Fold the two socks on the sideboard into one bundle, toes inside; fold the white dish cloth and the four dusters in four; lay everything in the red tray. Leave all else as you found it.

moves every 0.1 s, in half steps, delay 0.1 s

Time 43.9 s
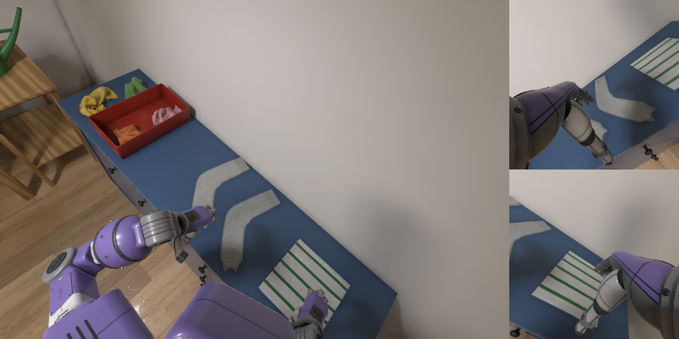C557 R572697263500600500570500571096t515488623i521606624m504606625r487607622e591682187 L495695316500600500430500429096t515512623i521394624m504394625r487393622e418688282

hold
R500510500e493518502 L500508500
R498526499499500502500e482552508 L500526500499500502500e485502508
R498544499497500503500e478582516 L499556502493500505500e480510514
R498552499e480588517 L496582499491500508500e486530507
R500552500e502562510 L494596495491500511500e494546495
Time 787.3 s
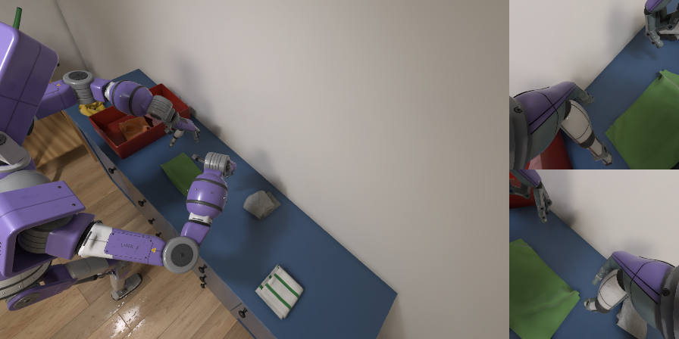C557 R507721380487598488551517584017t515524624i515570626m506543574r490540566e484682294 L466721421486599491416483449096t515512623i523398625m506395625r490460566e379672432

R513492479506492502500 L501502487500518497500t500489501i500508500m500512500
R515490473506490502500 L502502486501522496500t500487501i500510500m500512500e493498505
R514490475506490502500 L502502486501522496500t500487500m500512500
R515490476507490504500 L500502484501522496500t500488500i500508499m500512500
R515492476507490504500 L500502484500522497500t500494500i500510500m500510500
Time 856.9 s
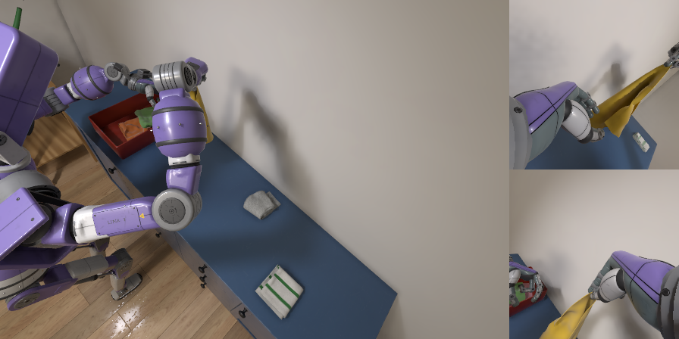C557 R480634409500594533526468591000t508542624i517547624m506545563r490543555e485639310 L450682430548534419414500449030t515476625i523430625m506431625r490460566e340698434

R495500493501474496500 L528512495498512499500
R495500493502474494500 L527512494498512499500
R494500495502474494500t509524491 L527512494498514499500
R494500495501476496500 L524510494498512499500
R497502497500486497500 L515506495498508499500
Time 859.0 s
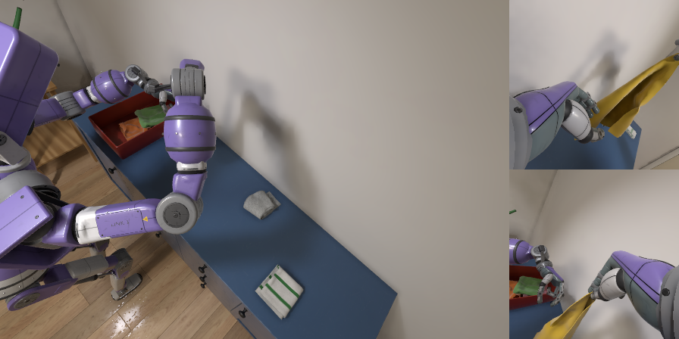C557 R477634407495594534495466594000t508543624i517547624m506545563r490543555e486643310 L459687427535531411407501464030t515476625i523430625m506431625r490460566e355698432

hold
hold
L505504488496500499500t500496500i500502500m500503500
L508508478493500499500t500497499i500501500m500501499
L511510472491502498500t501490497i500504499m500505498r500500498
L512512474491502495500t500498500i500503500m500502500r501500500
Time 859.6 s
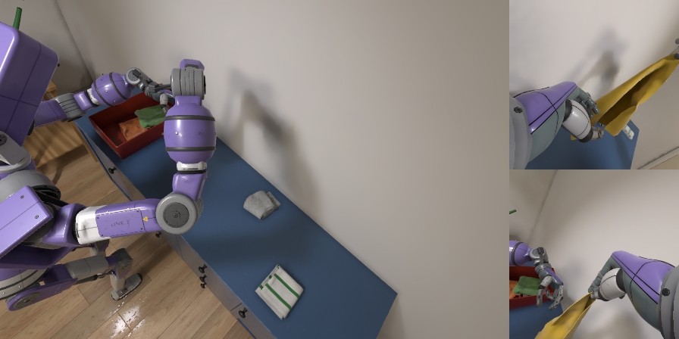C557 R477634407495594534495466594000t508543624i517547624m506545563r490543555e486643310 L460687424535528410407500464026t515473624i523432625m506433625r490460566e356699431

L512512474491502495500t500494499i500503500m500503500r500500499
L511510475493500496500t501488497i499505499m500505499r500499498
L510508477496500499500t500501500i501500500m500500501r500500501
L507504480t499506502i500499501m500498501
L507502480
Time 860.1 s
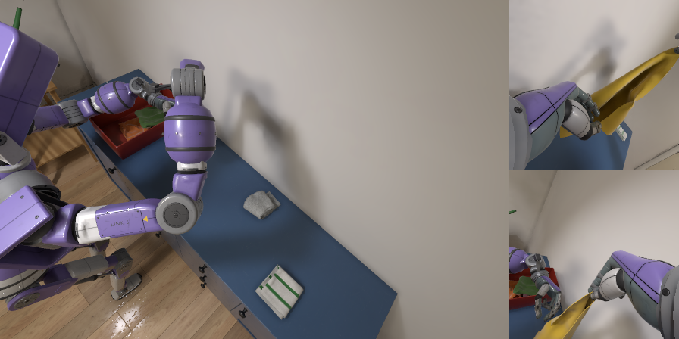C557 R477634407495594534495466594000t508543624i517547624m506545563r490543555e486643310 L463690417534521408406501465016t516467623i524435625m506436625r490460566e357704427

L507502480
L507502480t500502500
L507502482e500500500
L507502482e500498500
L507502482
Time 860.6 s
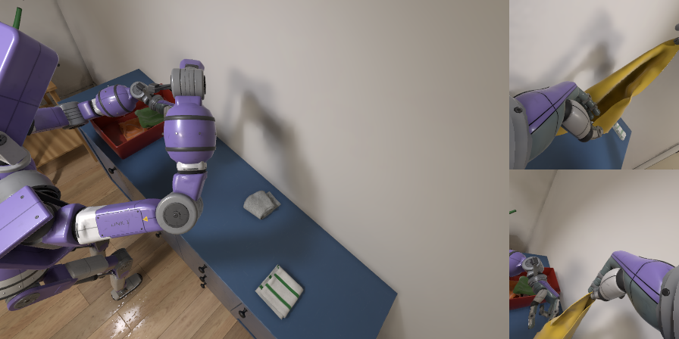C557 R477634407495594534495466594000t508543624i517547624m506545563r490543555e486643310 L465690412534521408406500465022t515472624i523435626m506434625r490460566e358705427

L507504480
L507504480
hold
hold
hold
